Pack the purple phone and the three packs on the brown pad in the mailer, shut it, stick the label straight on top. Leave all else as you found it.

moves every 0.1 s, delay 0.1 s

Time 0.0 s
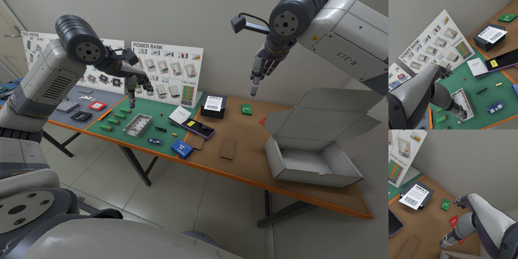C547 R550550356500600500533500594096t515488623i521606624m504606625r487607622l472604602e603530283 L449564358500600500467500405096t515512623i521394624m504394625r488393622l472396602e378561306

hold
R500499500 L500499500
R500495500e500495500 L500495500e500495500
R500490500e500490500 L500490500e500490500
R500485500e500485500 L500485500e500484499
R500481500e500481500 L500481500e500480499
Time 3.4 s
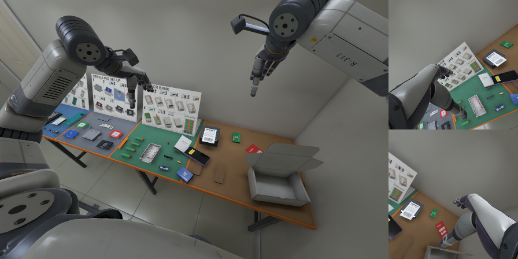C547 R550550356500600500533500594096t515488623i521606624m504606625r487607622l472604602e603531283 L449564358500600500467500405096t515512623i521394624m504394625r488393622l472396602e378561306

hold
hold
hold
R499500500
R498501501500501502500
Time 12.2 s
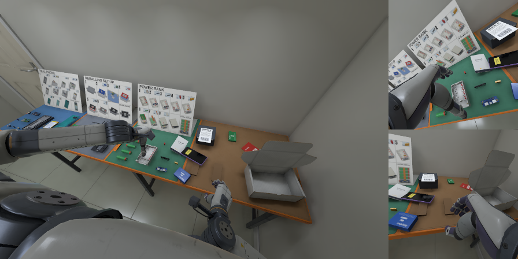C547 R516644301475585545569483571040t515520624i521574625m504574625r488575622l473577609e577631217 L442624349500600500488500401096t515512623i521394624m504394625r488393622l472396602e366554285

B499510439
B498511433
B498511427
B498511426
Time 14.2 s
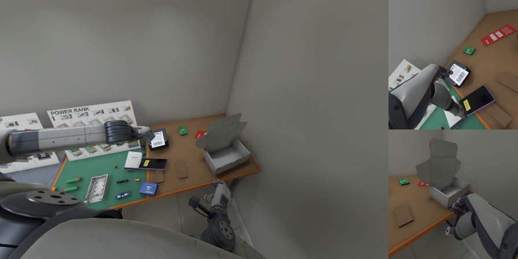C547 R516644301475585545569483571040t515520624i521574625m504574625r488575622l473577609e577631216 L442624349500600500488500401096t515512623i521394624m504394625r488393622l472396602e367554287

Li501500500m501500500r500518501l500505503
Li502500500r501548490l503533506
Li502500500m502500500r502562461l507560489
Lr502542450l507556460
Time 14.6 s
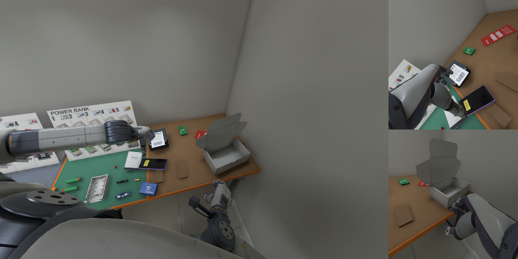C547 R516644301475585545569483571040t515520624i521574625m504574625r488575622l473577609e577631216 L442625349500600500488500401096t515512623i523395624m505394625r488444608l476433607e367554287

Lr501516459l502528455
Ll500504471
Lr500500494l500499493
L500501501t500496501i501506501m500505500r501500498l501500496
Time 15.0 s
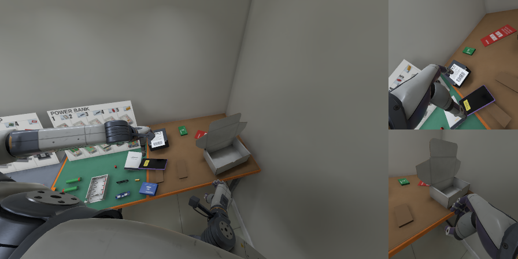C547 R516644301475585545569483571040t515520624i521574625m504574625r488575622l473577609e577631216 L442624349500600500488500401096t515512623i523394624m506394625r490460568l478461562e367554287

L498505506499500500500i500508501l501500497
L495512514t500495501m500505500r500500499
L492520523497499500500i500501500m500501500
L491527526496498500500t500491502i500503501m500504501r500500499
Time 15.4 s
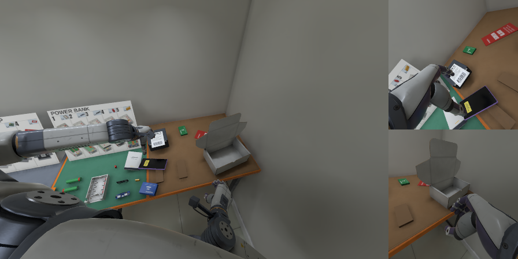C547 R516644301475585545569483571040t515520624i521574625m504574625r488575622l473577609e577631216 L440628353500600499488499401092t515507624i523402625m506399625r490460566l479461560e367556288

L492531515495498500500t500497500i501500500m500503500
L494533498495498500500t500494501i500503500m500503500
L498527479496498500500t500488501i500506501m500506500r500500497l500499498
L502518468497499500500t500502500i500499500m501500500r500500501l500499500
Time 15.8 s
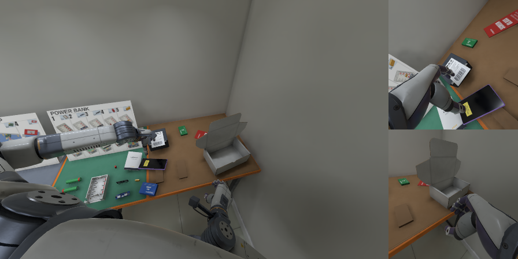C547 R516645301475585545569483571040t515520624i521574625m504574625r488575622l473577609e577631216 L438642354501600490491491401079t515498626i524406626m506404626r490460565l479461559e369566289

L503513470t500506499m500498500r500500501l500500501
L503511479
L502508490
L501503497
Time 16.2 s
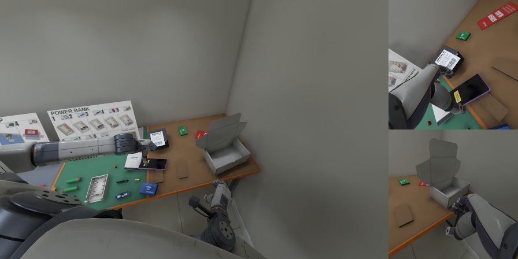C547 R516644301475585545569483571040t515520624i521574625m504574625r488575622l473577609e577631216 L439646345500599489491489401086t515504625i524403626m506402626r490460566l478461560e368564288

hold
hold
L500509499
L500519499499500500500
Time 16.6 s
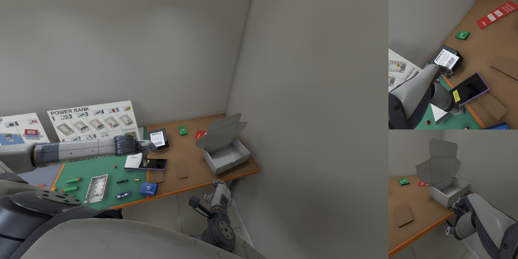C547 R516644301475585545569483571040t515520624i521574625m504574625r488575622l473577609e577631216 L439647345500599489491490401087t515504625i524403626m506402626r490460566l478461560e368565288

L500527499
L500528500499500500500
L501525499
L500519500
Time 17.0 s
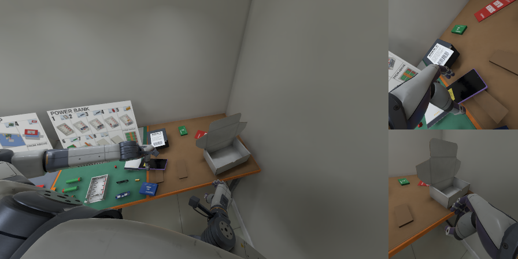C547 R516644301475585545569483571040t515520624i521574625m504574625r488575622l473577609e577631216 L439658344501599488491488401086t515504625i524403626m507403626r490460566l478461560e370573288

L498517502
L500516501
L500510500
hold
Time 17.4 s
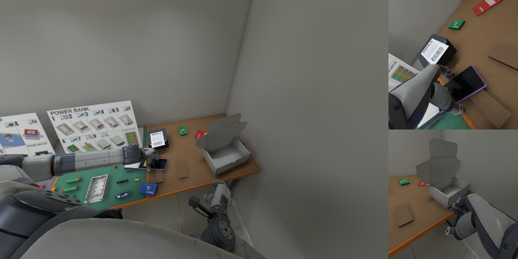C547 R516645301475585545569483571040t515520624i521574625m504574625r488575622l473577609e577631216 L439664344501599488491488401087t515504625i524403626m506402626r490460566l478461560e372577287

hold
Lt500496500i500504500m500504500
hold
Li500504500m500504500
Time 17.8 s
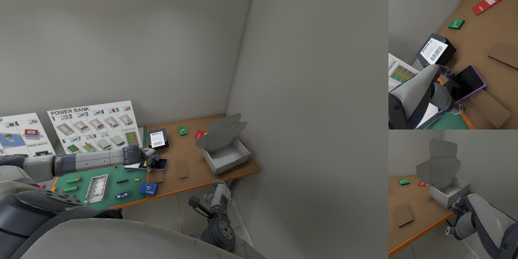C547 R516644301475585545569483571040t515520624i521574625m504574625r488575622l473577609e577631216 L439664345500599488491488401081t515501625i524406626m506405626r490460566l478461560e371577287

L500500500t500497500i500499500m500505500
Lt500497500i500498500
Lt500497500m500499500
Lt500497500m500498500
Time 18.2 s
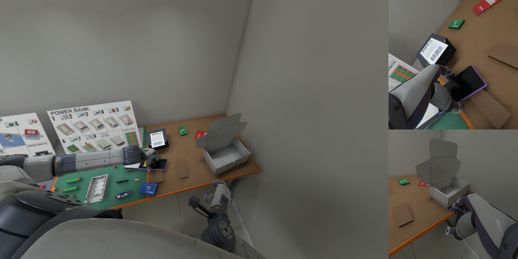C547 R516644301475585545569483571040t515520624i521574625m504574625r488575622l473577609e577631216 L439664345500599488491488401077t515497625i524404626m506408626r490460566l478461560e371577288

Lt500497500
Lt500497500
Lt500497500
Lt500497500
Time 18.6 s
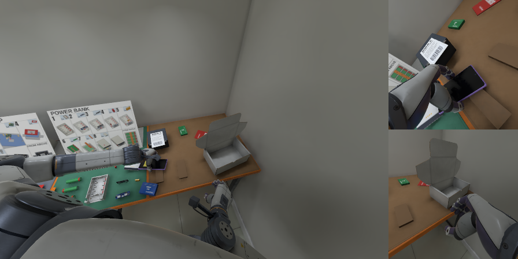C547 R516644301475585545569483571040t515520624i521574625m504574625r488575622l473577609e577631216 L439664345500599488491488401074t515494625i524404626m506406626r490460566l478461560e371577288

hold
Lt500501500
Lt500496500i500502500m500503500r500500499l501500499
Lt500489500i499506501m500506500r500500497l501500497
Lt501482499i499509501m500509499
Lm500509499r500500497l501500497
Lt501482498i500508500m500510499r500500497l501500497
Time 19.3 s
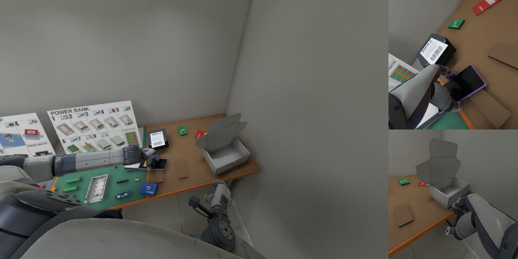C547 R516644301475585545569483571040t515520624i521574625m504574625r488575622l473577609e577631216 L439664345500599488491488401069t515491625i523407626m506408626r490460564l479461557e371577288

Lt500482498r500500497
Lr500500497l500500498
Lr500500497l500500498
hold
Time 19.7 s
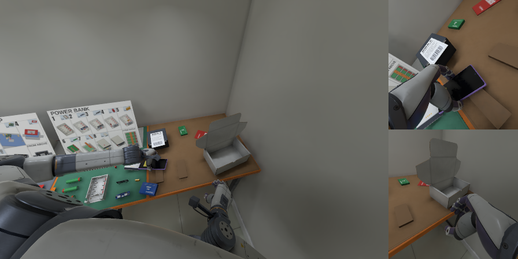C547 R516644301475585545569483571040t515520624i521574625m504574625r488575622l473577609e577631216 L439664345500599488491488401068t516491625i524408626m506408625r491460560l479461554e371577288

hold
Lr499499499l500499499
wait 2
Lr500499499l500499499
L500499500
hold
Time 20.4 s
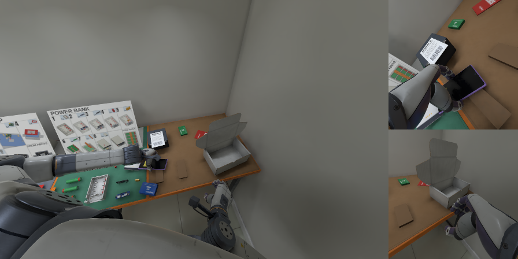C547 R516644301475585545569483571040t515520624i521574625m504574625r488575622l473577609e577631216 L439664345500599488491488401068t515491625i524408626m506408625r490459557l478459552e371577288

Lr500498499l500499499
L500499500
hold
L500499500
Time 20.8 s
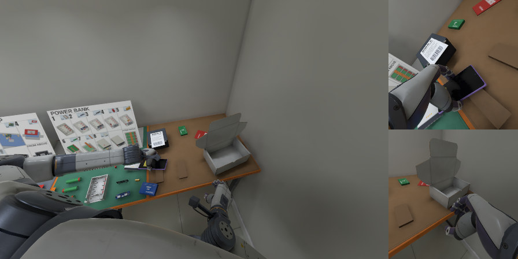C547 R516644301475585545569483571040t515520624i521574625m504574625r488575622l473577609e577631216 L439664345500599488491488401068t515491625i524408626m506408625r490457556l478458551e371577288

hold
hold
L500499500
L500498500
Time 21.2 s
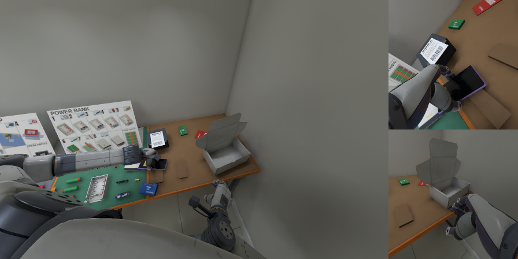C547 R516644301475585545569483571040t515520624i521574625m504574625r488575622l473577609e577631216 L439664345500599488491488401068t515491625i524408626m506408625r490457556l478458551e371577287

hold
hold
hold
hold
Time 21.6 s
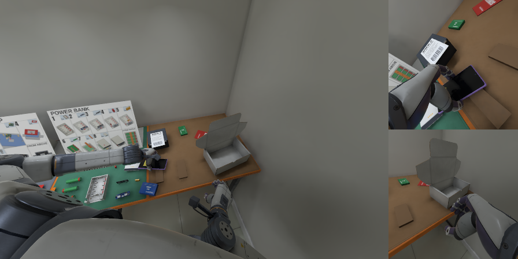C547 R516644301475585545569483571040t515520624i521574625m504574625r488575622l473577609e577631216 L439664345500599488491488401068t515491625i524408626m506408625r490457556l478458551e371576288

L500499500
L500493500
L500485500
L502476499
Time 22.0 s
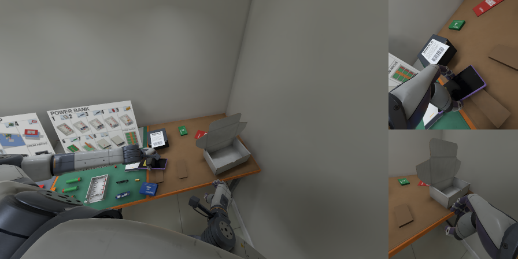C547 R516644301475585545569483571040t515520624i521574625m504574625r488575622l473577609e577631216 L439662345500599488491488401068t515491625i524408626m506408625r490457556l478458551e371576287

L506470497
L520471490500499500500
L534477483501498500500
L543482480502498500500
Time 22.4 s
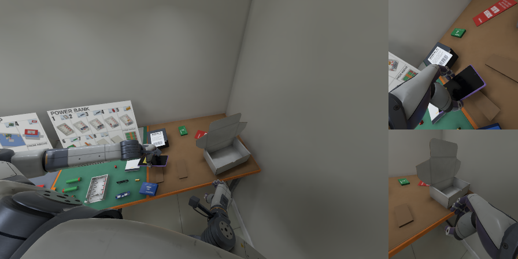C547 R516644301475585545569483571040t515520624i521574625m504574625r488575622l473577609e577631216 L444651342501599488492488401068t515491625i524408626m506408625r490457556l478458551e370571288

L547484481502498500500e521538512
L549486483501498500500
L551488486501498500500
L552490489501497500500
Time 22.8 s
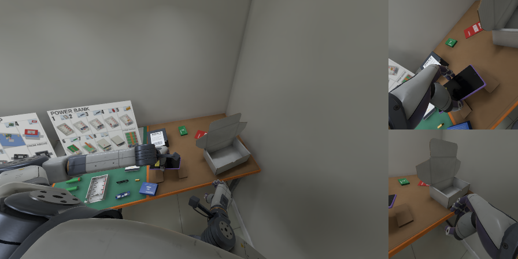C547 R516644301475585545569483571040t515520624i521574625m504574625r488575622l473577609e577631216 L466644333501600491496491400068t515491625i524408626m506408625r490457556l478458551e383592294

L553491492501496500500
L553493496501495501500
L554494500502495501500e562533521
L554496503502495500500e563524520
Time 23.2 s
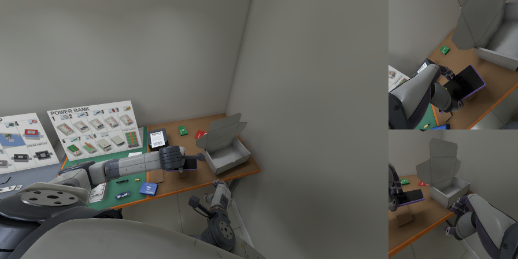C547 R516644301475585545569483571040t515520624i521574625m504574625r488575622l473577609e577631216 L488641331501600493502493400068t515491625i524408626m506408625r490457556l478458551e407609302

L553498506502494500500e562519516
L552500510502494500500e561514513
L553501513503493500500e561508511
L551501516503493501500e558503510
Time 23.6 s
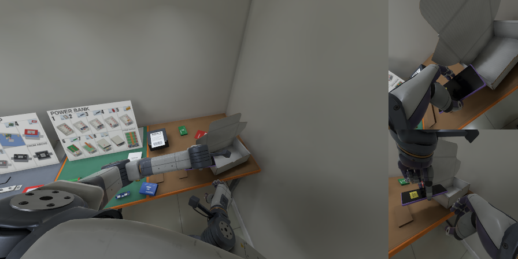C547 R516644301475585545569483571040t515520624i521574625m504574625r488575622l473577609e577631216 L510641335501600496512496401068t515491625i524408626m506408625r490457556l478458551e432615307

L550502518503492501500e557499508
L549502522504491501500t502482498e556495507
L547502524504489501500e555491505
L544500527505488501500
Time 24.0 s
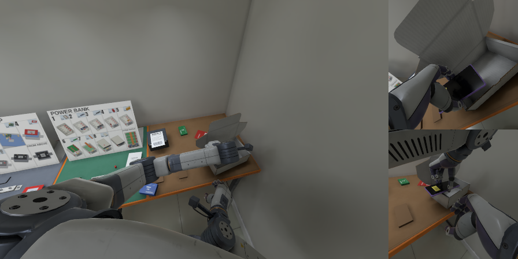C547 R516644301475585545569483571040t515520624i521574625m504574625r488575622l473577609e577631216 L528642342500600500522500403068t516491625i524408626m506408625r490457556l478458551e450614309

L540499528505487501500
L531498524504489500500e540481505
L521497518503492500500e527479509
L510498510e513486507
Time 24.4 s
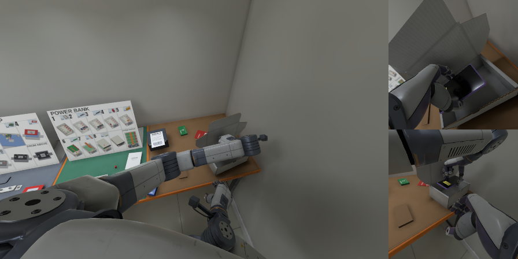C547 R516645301475585545569483571040t515520624i521574625m504574625r488575622l473577609e576631216 L544642353497600506539506408068t516491624i524407626m506408625r490457556l478458551e473606312

hold
Lt500483499
L499499500
hold
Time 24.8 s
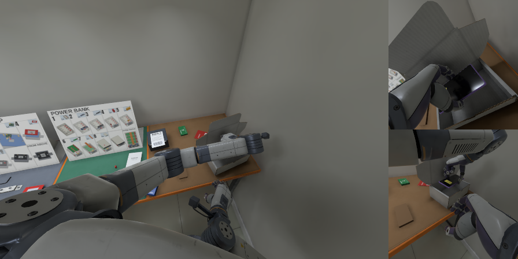C547 R516645301475585545569483571040t515520624i521574625m504574625r488575622l473577609e577631216 L545642354498600506540507408068t516491625i524408626m506408625r490457556l478458551e474605312

L500499500500499500500
L500501500
L500509501500500500500e499499503
L500519501500501500500e497497505
L499526501e497495506
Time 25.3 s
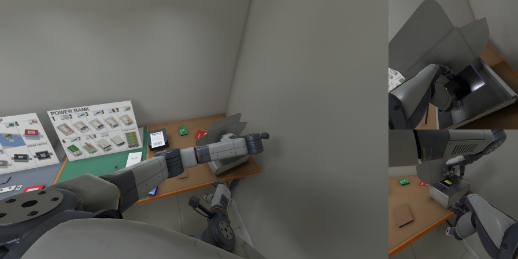C547 R516645301475585545569483571040t515520624i521574625m504574625r488575622l473577609e577631216 L545643354498600506540507409068t516491625i524408626m506408625r490457556l478458551e474605313

L500531500t499482498e498495505
L500531500e500496504
L500528500e502497502
L500522500e502497501
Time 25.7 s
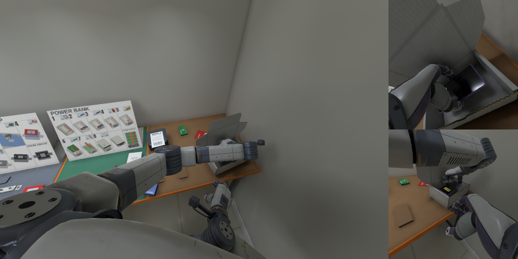C547 R516644301475585545569483571040t515520624i521574625m504574625r488575622l473577609e577631216 L545657355497600506540507409068t515491625i524408626m506408625r490457556l478458551e474602315

L500516499e502498501
L500511500e502498501
L500510500t501487499i500506501m500508500e502498501
L500506500t500496500i500502500m500503500e502496502
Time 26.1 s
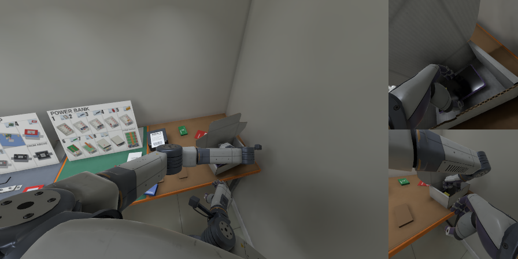C547 R516644301475585545569483571040t515520624i521574625m504574625r488575622l473577609e577631216 L545664355497600506540507409068t515491625i524408626m506408625r490457556l478458551e475602315

Lt500501500i500499500m500499500e501496503
Lt500503500i500497500m500497500
Lt500504500i500495500m500495500
Lt500505500i500499500m500498500
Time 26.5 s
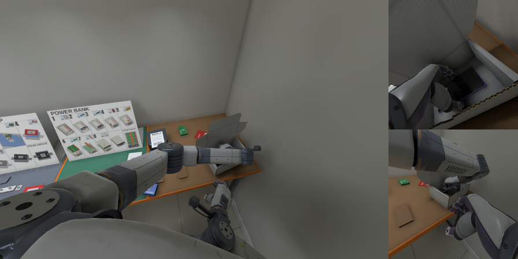C547 R516645301475585545569483571040t515520624i521574625m504574625r488575622l473577609e577631216 L545665355497600506540507408073t515493625i524405626m506406625r490457556l478458551e475601316

Lt500506500i500502500m500501500r500503503l500501501
Lt500505500r500502506l501502505
Lr500501505l500502504
Lr500500503l501501506
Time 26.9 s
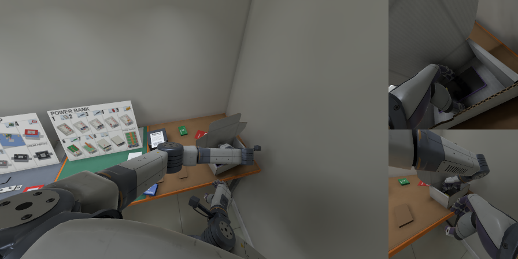C547 R516645301475585545569483571040t515520624i521574625m504574625r488575622l473577609e577631216 L545665355497600506540507409079t515500625i524406626m506406625r490460560l478460554e475601316

Lr500500502
Lr500500502l501501504
Lr500500502l500500502
Lr500500502l500500501
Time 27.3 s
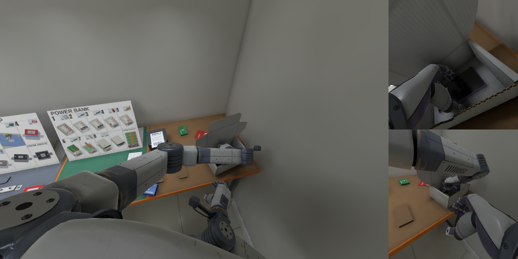C547 R516645301475585545569483571040t515520624i521574625m504574625r488575622l473577609e577631216 L545665355497600506540507409080t515501625i524406626m506406626r490460564l479461559e475601316

L500497500r500500502
L500490500e499490508
L500482500e498485512
L500476500e497486512
L500468500
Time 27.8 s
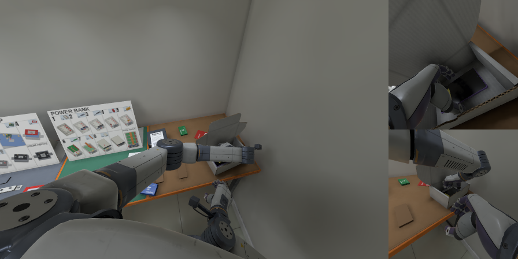C547 R516645301475585545569483571040t515520624i521574625m504574625r488575622l473577609e577631216 L545661355498600506540507409080t515501625i524406626m506406626r490460565l479461559e475598318

L499458500
L491458495500501500500t500508500i500492500m500492500
L477470486499502500500
L463486479499503500500e461501511
